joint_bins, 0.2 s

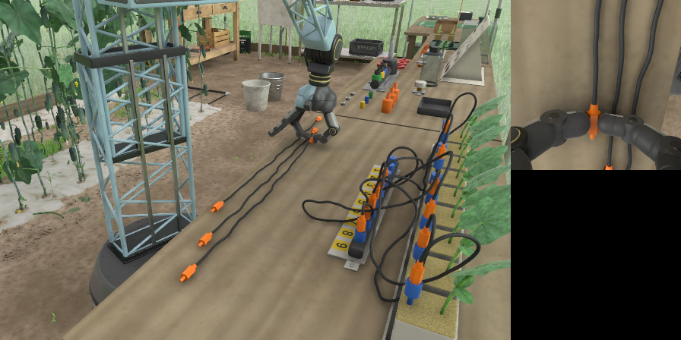R joints 10 85 49 118 77 -51 87, 455 279 15, -5 -2 -100, -93 -37 6, 6, tips 0 -18 158, 30 117 163, 0 12 160, -30 116 164. Torso joints 754. Base. Camera 1195 -618 495, -66 60 -45, 67 74 1

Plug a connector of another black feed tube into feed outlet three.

130 124 131 132 132 126 127 0 128 130 127 128 128 128 128 126 127 128 127 129 130 128 128 128
